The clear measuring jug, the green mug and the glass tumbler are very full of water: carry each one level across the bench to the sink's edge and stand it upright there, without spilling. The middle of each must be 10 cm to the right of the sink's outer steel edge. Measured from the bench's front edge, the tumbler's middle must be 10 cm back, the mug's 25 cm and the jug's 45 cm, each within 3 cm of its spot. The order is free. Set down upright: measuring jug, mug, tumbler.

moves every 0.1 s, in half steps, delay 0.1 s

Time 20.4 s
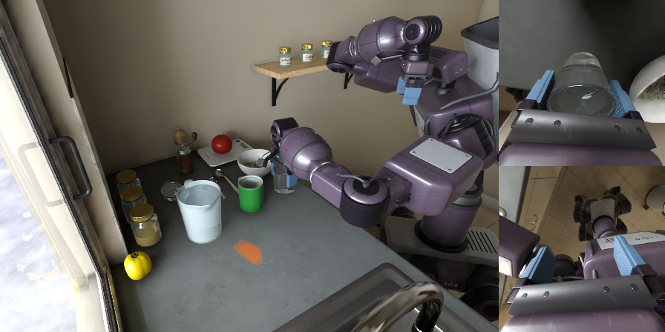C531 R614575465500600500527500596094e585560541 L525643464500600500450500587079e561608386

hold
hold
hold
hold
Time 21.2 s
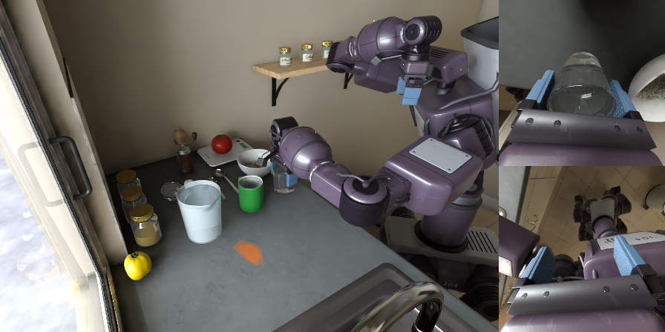C531 R614575465500600500527500596094e585560541 L525642465500600500450500587079e561608387

L500468500
L502478501
L500488500
hold
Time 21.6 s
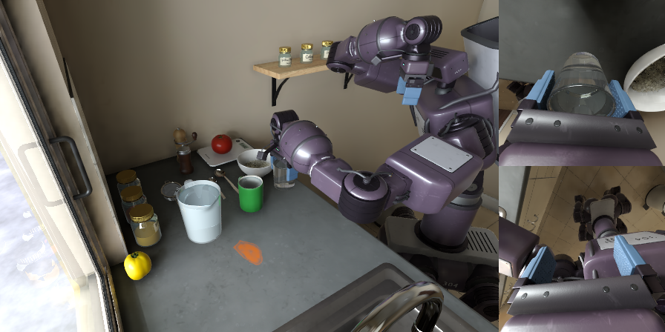C531 R614575465500600500527500596094e585560541 L525636465500600500450500587079e561605387

hold
hold
hold
hold
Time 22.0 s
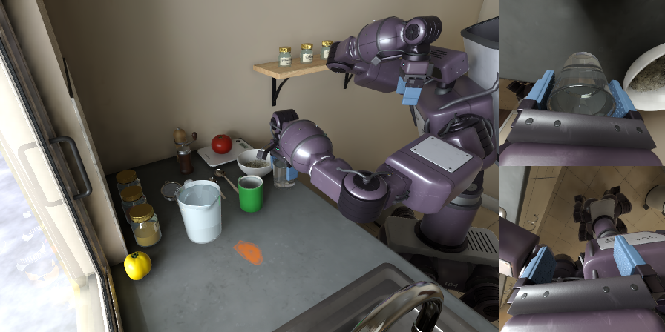C531 R614575465500600500527500596094e585560541 L525636464500600500450500587079e561605387

L502500501
hold
hold
hold
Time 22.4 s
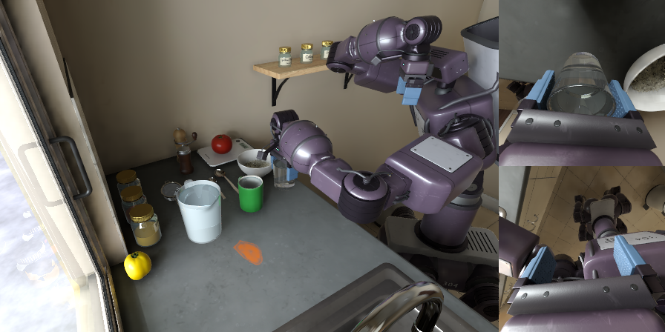C531 R614575465500600500527500596094e585560541 L525636465500600500450500587079e561606387

hold
hold
hold
L501496498
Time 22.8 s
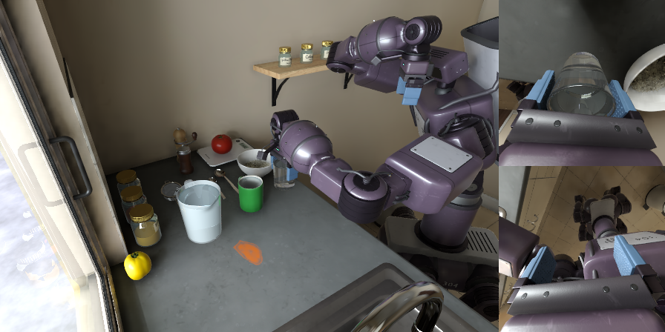C531 R614575465500600500527500596094e585560541 L525636465500600500450500587079e561606387

L501496496
L506496490
L511496483
L518496470
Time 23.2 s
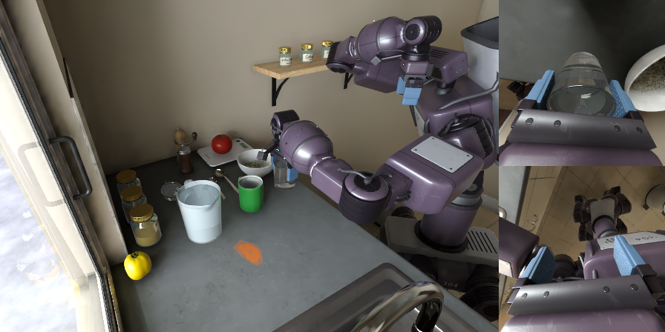C531 R614575465500600500527500596094e585560541 L526636464500600500450500587079e561605386

L525496458
L534496445
L540496434
L543496427
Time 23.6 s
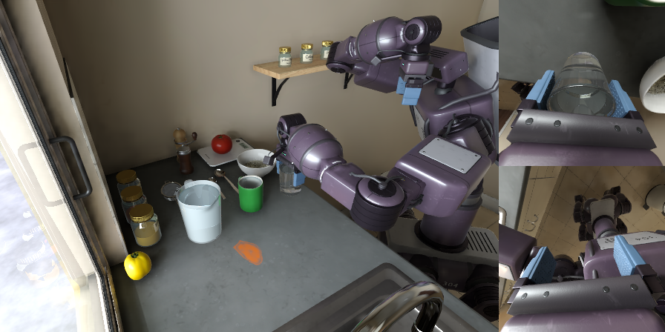C531 R614575465500600500527500596094e585560541 L530636456500600500450500587079e567603377

L547496422
L549496418
L549496418
L549496418
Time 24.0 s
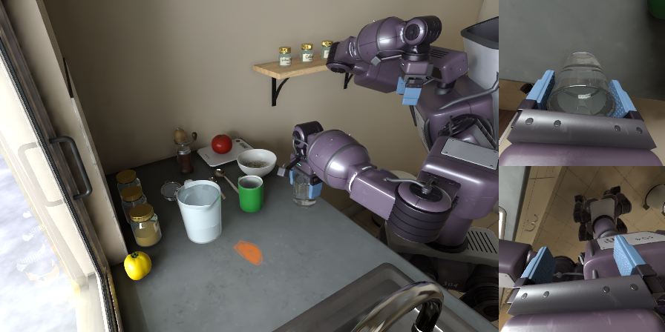C531 R614575465500600500527500596094e585560541 L540636438500600500450500587079e581595361

L549496418
L549496418
L548494420
L545494423
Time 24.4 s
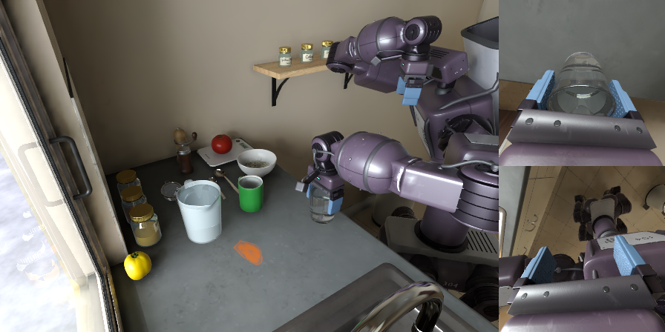C531 R614575465500600500527500596094e585560541 L550636420500600500451500587079e600577350

L540494430e577398511
L534496440
L527498453
L522504466500500500500
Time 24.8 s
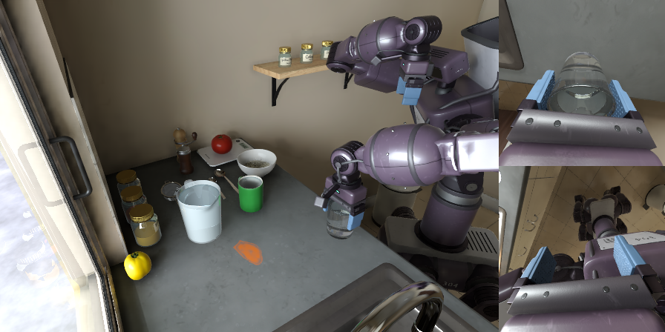C531 R614575465500600500527500596094e585560541 L558636404500600500451500587079e617555351

L515510478
L507516488
L502518494
L501518498
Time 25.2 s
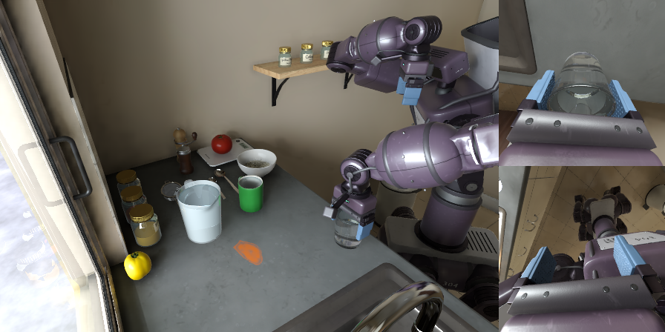C531 R614575465500600500527500596094e585560541 L561639399500600500451500587079e621550352

L500516500500500500515
L500510500
L500502500
hold
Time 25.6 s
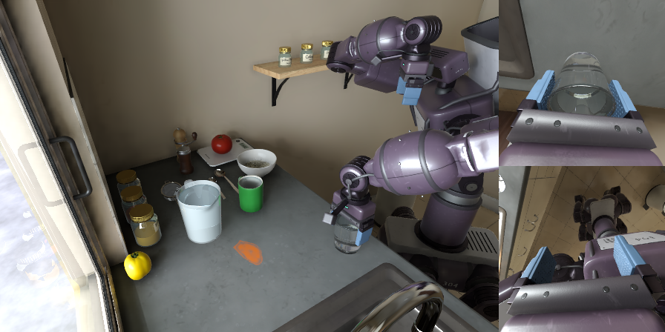C531 R614575465500600500527500596094e585560541 L561643398500600500451500587079e619552352

hold
hold
hold
hold
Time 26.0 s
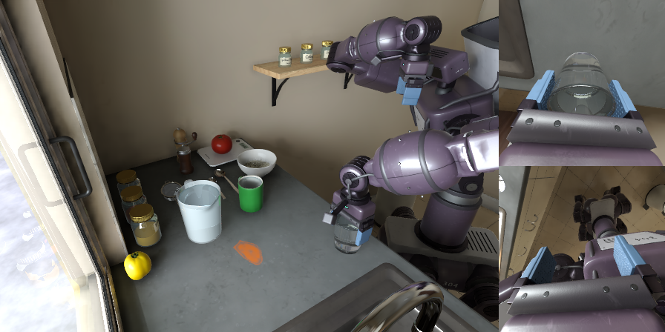C531 R614576465500600500527500596094e585560541 L561643398500600500451500587085e619552352

hold
hold
L500486500
L500470500
